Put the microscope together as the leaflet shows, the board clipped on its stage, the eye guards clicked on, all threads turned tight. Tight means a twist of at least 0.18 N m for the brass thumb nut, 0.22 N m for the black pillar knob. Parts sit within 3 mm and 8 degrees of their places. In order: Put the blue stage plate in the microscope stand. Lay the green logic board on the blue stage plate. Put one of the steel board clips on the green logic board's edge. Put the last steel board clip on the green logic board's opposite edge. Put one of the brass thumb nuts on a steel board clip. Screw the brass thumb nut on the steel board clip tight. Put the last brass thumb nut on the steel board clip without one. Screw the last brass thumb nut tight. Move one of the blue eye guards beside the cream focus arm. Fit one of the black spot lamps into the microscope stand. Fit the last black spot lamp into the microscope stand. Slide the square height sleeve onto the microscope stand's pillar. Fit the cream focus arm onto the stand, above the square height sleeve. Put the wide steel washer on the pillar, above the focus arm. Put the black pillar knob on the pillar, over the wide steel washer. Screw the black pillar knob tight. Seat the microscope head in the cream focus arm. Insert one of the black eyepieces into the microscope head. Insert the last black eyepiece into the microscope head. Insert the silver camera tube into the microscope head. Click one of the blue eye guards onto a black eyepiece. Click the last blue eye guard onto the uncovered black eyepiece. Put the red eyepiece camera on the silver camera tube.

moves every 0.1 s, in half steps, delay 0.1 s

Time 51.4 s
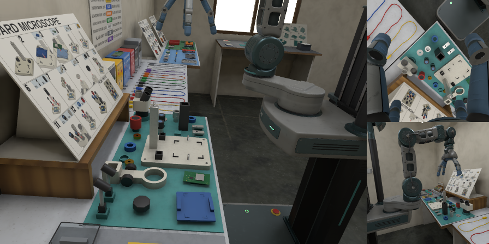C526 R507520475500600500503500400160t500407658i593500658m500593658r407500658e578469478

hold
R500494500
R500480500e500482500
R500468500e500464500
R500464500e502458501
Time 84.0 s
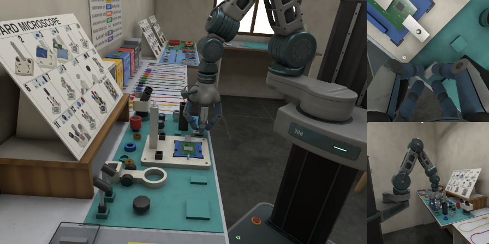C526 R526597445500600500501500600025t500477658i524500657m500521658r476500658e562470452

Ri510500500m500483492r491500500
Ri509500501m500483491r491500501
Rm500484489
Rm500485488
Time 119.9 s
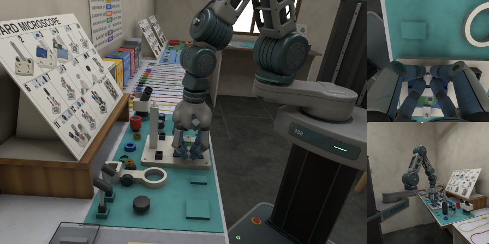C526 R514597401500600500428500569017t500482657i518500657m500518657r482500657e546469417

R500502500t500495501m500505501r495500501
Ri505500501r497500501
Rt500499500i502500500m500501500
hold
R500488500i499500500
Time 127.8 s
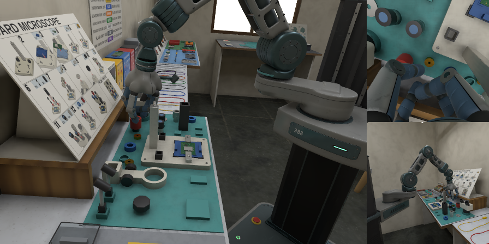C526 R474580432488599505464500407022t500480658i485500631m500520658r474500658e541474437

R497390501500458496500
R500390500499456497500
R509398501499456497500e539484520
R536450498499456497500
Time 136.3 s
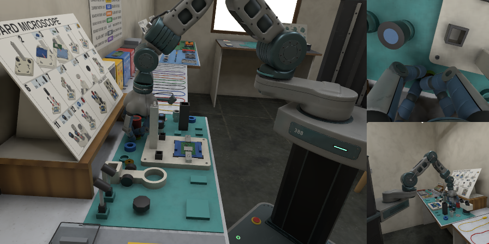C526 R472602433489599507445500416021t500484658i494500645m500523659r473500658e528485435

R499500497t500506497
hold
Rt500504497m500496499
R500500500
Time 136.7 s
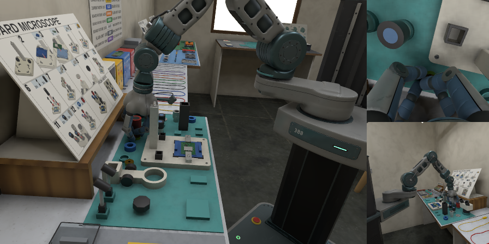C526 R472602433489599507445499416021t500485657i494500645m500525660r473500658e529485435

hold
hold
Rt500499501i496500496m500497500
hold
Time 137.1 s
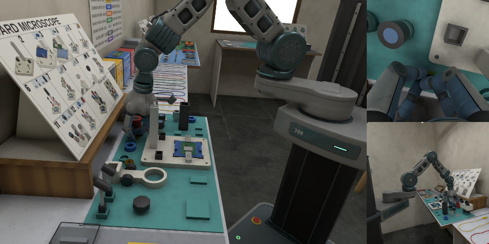C526 R472602433489599507445499416022t500484657i494500644m500525660r473500658e529485435

Rt500501501i496500496
R500500500501500498500i496500496
Rt500504499i496500496
Rt500505498i496500496
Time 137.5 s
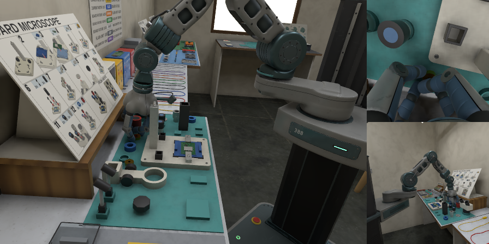C526 R472602432489599507446500416022t500483659i488500638m500524661r473500658e528485434

Rt500506497i497500497
Rt500504497i498500497
Rt500502498
Ri499500498
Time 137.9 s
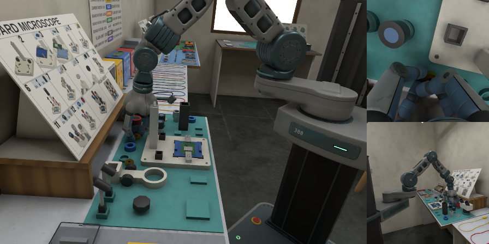C526 R472602433489599507445500416021t500484657i486500636m500525661r473500658e528485434

Ri499500498
Ri499500498
Ri499500498
R501498498
R503494499
R503492499t500500501i499500498
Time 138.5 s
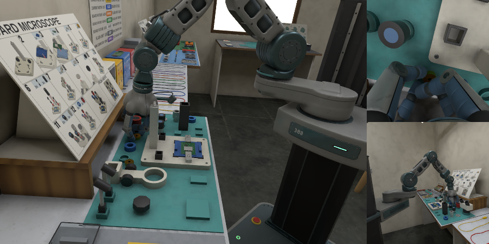C526 R473602432489599507446500416022t500484657i485500633m500525661r473500658e529485434

R503490499
R503490499i499500498
R503490499t500502499i499500498
Rt500504498i499500498m500497500
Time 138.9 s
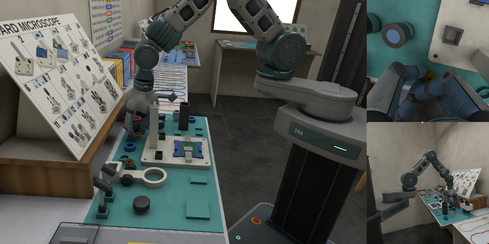C526 R473599432489599507445500416022t500483658i484500631m500525661r473500658e530483434

Rt500505497i499500498
hold
hold
R504484498
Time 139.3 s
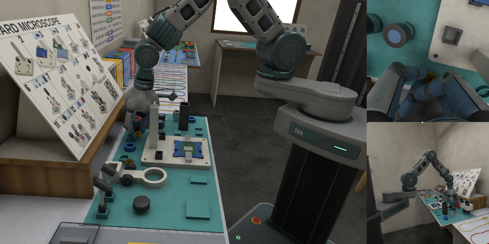C526 R473599432489599507445500416022t500485657i483500629m500526662r473500658e530483434

R505466496499500502500
R504438498
R503418499498500503500
R504402500496500502500
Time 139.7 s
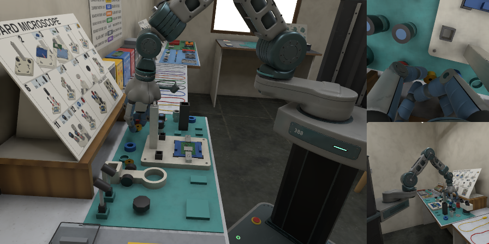C526 R474588432487599506445498416022t500486657i483500629m500526662r473500658e537477436

R516398500496500502500
R542412499496500502500
R573436499496500502500
R594470497495500504500e594466529
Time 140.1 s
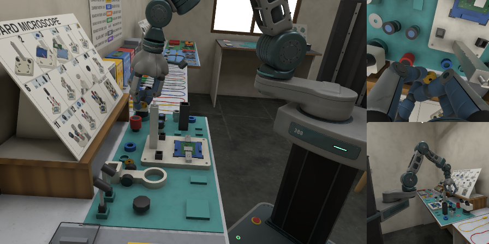C526 R485568431484599503446494416022t500486657i483500629m500526662r473500658e553467439

R606500497495500504500e591474530
R609518496496500502500e584480526
R605528494496500502500
R592546493496500502500
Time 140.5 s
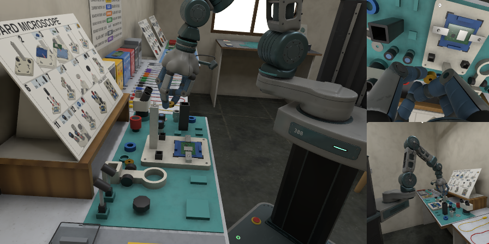C526 R505572430481598501446490416022t500486657i483500629m500526662r473500658e571463445

R573564494496500502500e511502513
R544574496497500501500e475512506
R522572499497500501500e458520496
R507558500497500501500e461520491
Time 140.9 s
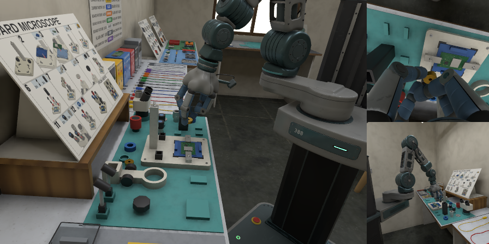C526 R515586429479598499446488417022t500486657i483500629m500526662r473500658e569464446

R503540499e474518494
R500520500
hold
hold
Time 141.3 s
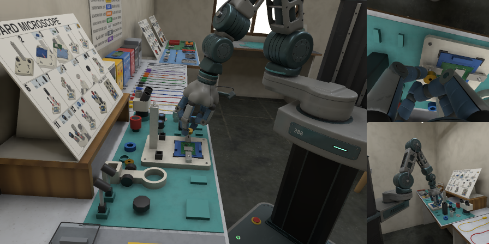C526 R515592429479598498446487417022t500486657i483500629m500526662r473500658e565467445

hold
R501500503496500502500
R501502503491500504500
R501502503489500503500
R502502501491500504500e510506518
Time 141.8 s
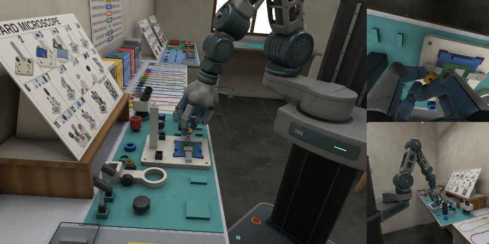C526 R515592430477597494446483417022t500486657i483500629m500526662r473500658e565467447

R502504501491500504500
R501502503491500504500
R499506502
R500508500497500501500e503506506
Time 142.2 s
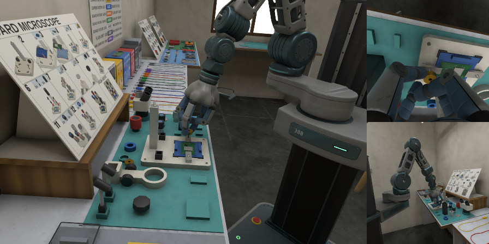C526 R515593430475596488447476419022t500486657i483500629m500526662r473500658e566468449

R501508498
R502508501
hold
hold
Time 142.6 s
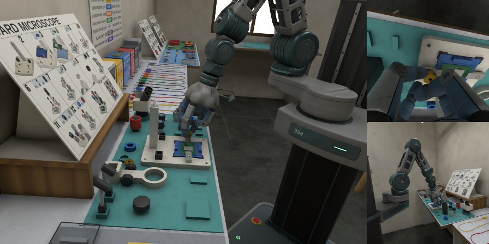C526 R515595430475596488447476419022t500486657i483500629m500526662r473500658e566469450

hold
Rt500497500i499500498m500502500
hold
R500500500t500497499m500502500
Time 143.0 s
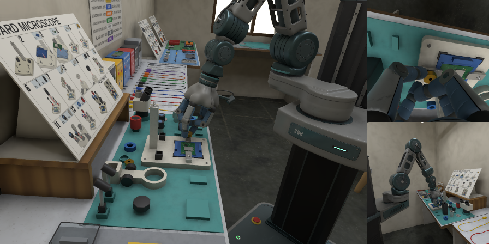C526 R515595430475596488447476419024t500484657i483500628m500527662r473500658e566469450

Rt500497499i500500498m500502500
Rt500497500m500502500
Rt500495501i500500498m500502500
Rt500494502m500502500
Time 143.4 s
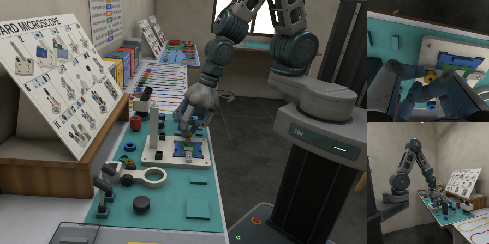C526 R515595430475596488447476419030t500480656i482500626m500529662r473500658e566469450

Rt500494501m500502500
Rm500502500
Rm500502500
Rm500502500
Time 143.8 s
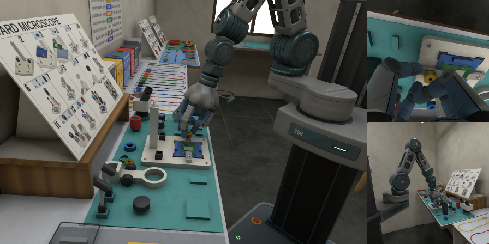C526 R515595430475596488447476419040t500474657i482500625m500533662r473500658e566469450

Rm500502500
R500498500m500502500
R500486500m500502500
R500472500m500502500e528496512
R500470500m500502500
R502478501m500502500
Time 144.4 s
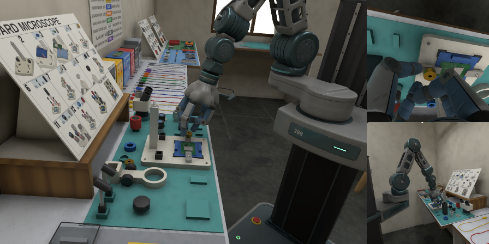C526 R515591430475596488447476419042t500474657i482500625m500535663r473500658e570468451

R498490499m500502500
Rm500502499
Rm500502499
hold
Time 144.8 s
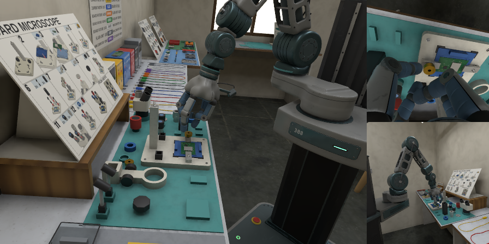C526 R515589430475596488447476419045t500474657i482500625m500537662r473500658e571468452

R501498498500498500500i521500521m500488496r501500500
R499494497504482500500i544500532m500488496
R498490496512462500500
R496492495517442498500
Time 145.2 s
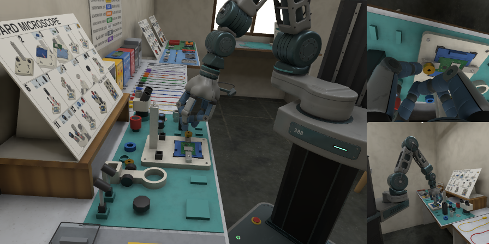C526 R515588429476596488454477414036t500474657i508500649m500528659r474500658e572467452

R496498495522428499500
R495502497521420500500
R497504498522418499500
R498504496520418498500
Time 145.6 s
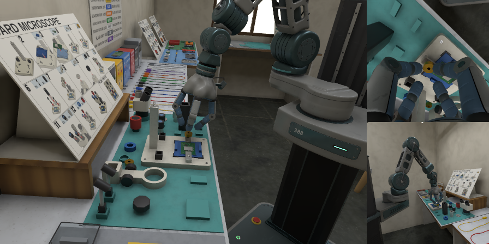C526 R515588429483598491513494401034t500474657i525500657m500526658r474500658e568468450

R498504496517418498500
R498504496514418496500e489510496
R498504499515416495500
R498504499515416495500
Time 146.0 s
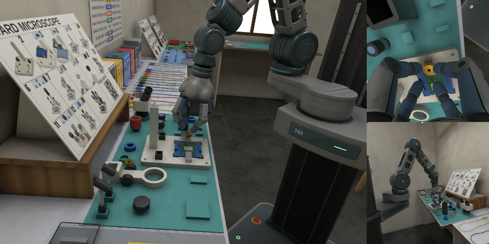C526 R514589428489599494562502421034t500474657i526500657m500526658r474500658e565470448

R498506496512416495500
R498506499510418494500
R500506500509418493500
R498510499507426492500
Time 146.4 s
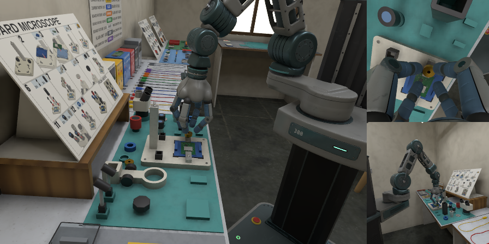C526 R514590428497600498598503479034t500474657i526500657m500526658r474500658e561471446

R498516499504440493500
R498522499502466497500
R500524500
R502516501
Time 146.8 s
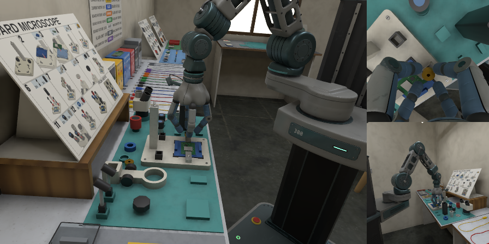C526 R514594428500600500600500508034t500474657i526500657m500526658r474500658e557473444

R500506500
hold
R500500500
Rt500505501i495500501m500494500r505500500
R500500500500502500500t500510501i490500501
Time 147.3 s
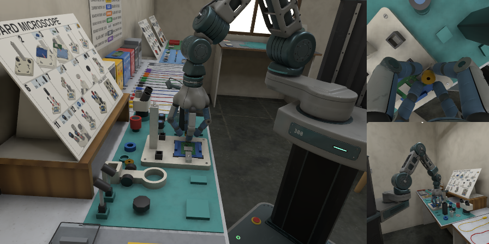C526 R514595428500600500600500507033t500474657i526500657m500526658r475500658e556474444

R500500500500506500500t500505500i495500500m500494500r505500500
R500500500500514500500t500506500i499500500m500494500r505500500e505502503
R501500498500528500500t500503499i496500499m500497499r502500500
R500500500500560500500t500510495i484500493m500487493r511500494
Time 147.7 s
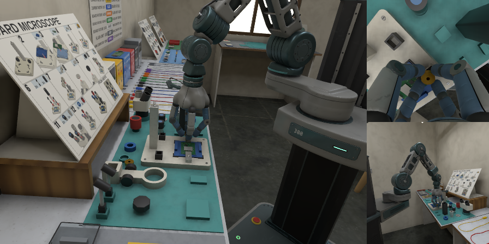C526 R514595428500600500600500499022t500480659i522500658m500521659r479500658e557474444

R500500500500592500500t500516492i476500488m500479488r520500489
R500500500500606500500t500516491i475500486m500477487r521500488
R501498498500610500500t500519489i472500483m500474484r524500485e502500501
R501498498500610500500t500521488i469500481m500471482r527500483
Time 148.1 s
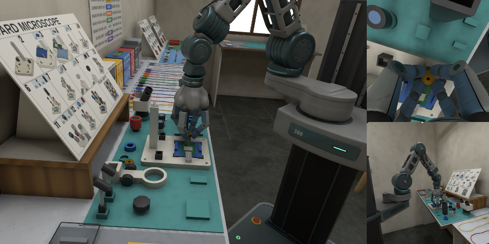C526 R514595428500600500579500438019t500482658i519500658m500520658r481500657e556474444

R501498498500610500500
R501498498500610500500t500520489
R501498498500610500500
R499498497500610500500
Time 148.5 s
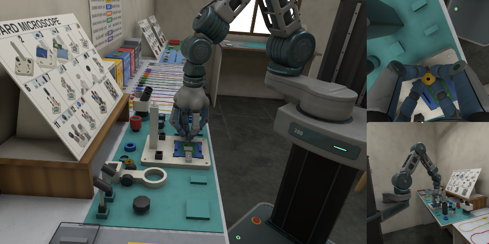C526 R514595428500600500509500400019t500482657i519500658m500520657r481500657e556473443

R499498497500610500500e502502501
R499498497500610500500
R499498497499610502500
R498498499499612502500
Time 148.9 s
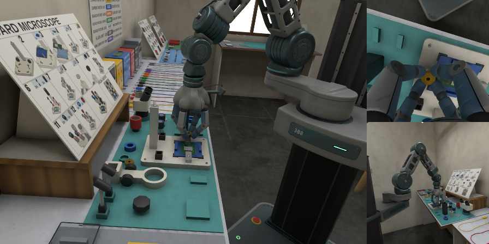C526 R514595428500600500427500432019t500482657i519500658m500520657r481500657e555473443

R498498499500612500500
R498498499500610500500
R498498499500610500500
R498498499499610502500e502500501
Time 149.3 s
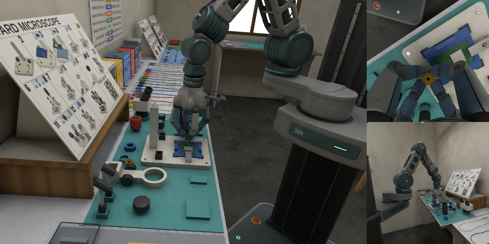C526 R514595428500600500400500497019t500482657i519500658m500520657r481500657e554472442

R498498499500610500500
R498496499500610500500
R498498499502610501500
R497498501502610501500
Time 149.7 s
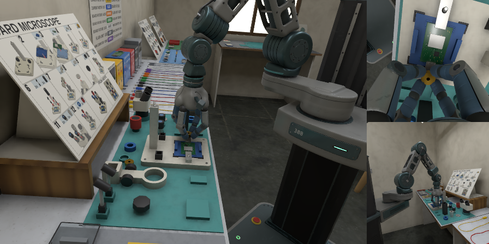C526 R514595428500600500429500570019t500482657i519500658m500520657r481500657e554471442

R497498501500610500500e501500503
R497498501500612500500
R499496502499612502500
R500498500502610501500
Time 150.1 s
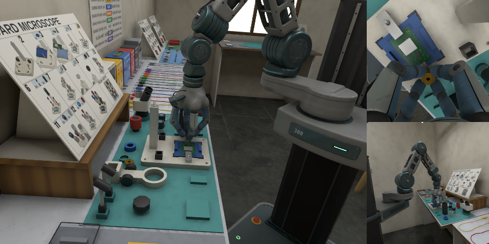C526 R514595428500600500503500600019t500482657i519500658m500520657r481500657e553471442

R500498500500610500500
R500496500500610500500
R500496500500602500500i469500480m501471482
R500498500500566500500
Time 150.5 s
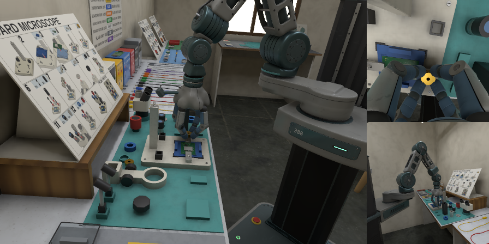C526 R514595428500600500574500567019t500482657i519500658m500520657r481500657e552470440

Rm501471482
Rt500517491i472500484m501474485r524500486
Rt500514493i477500487m501479488r519500489
Rm502479488
Rm502479488
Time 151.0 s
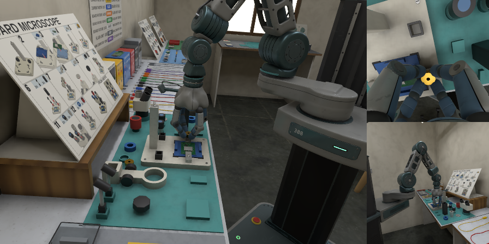C526 R514595428500600500585500552019t500482658i519500658m500520657r481500657e552470440

R500496500m502478488
R500494500m502478488
Rm502478488
Rt500516492i474500485m502476486r522500488
Rt500518491i471500483m502473484r525500486
Rt500520489i469500480m502470482r528500483
R500496500500498500500t500510495i483500492m501484492r515500493
R500496500500494500500t500499500i501500500m500501500r499500500e506502506
R500496500500484500500t500498500i502500500m500502500r498500500e508502507
R502498501500474500500t500496500i504500500m500504500r496500500
